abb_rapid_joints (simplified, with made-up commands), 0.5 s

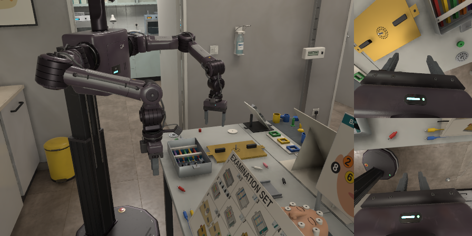R joints 104 64 -120 101 -72 3 -87, 455 -350 162, 0 0 -100, 54 -84 0, 28. L joints 91 32 -111 79 -71 5 46, 545 194 127, 0 0 -100, -100 3 0, 76. Torso joints 856. Base. Camera 838 -1134 709, -33 87 -38, 94 34 -3
T_ROB_R: MoveAbsJ [104.2,64.2,-119.5,101.5,-72.3,2.8,-86.8], v10, fine, tool0;
T_ROB_R: g_MoveTo 27.8;
T_ROB_L: MoveAbsJ [91.3,32.1,-110.7,78.9,-70.7,4.8,45.9], v10, fine, tool0;
T_ROB_L: g_MoveTo 75.6;
Set_torso [855.9];
Set_base [0.0,0.0,0.0];

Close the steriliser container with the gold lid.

T_ROB_R: MoveAbsJ [104.4,64.3,-119.5,101.6,-72.5,2.7,-86.8], v10, fine, tool0;
T_ROB_L: MoveAbsJ [84.4,13.2,-104.9,54.8,-73.4,4.7,72.9], v200, fine, tool0;
Set_base [-0.1,0.1,0.0];
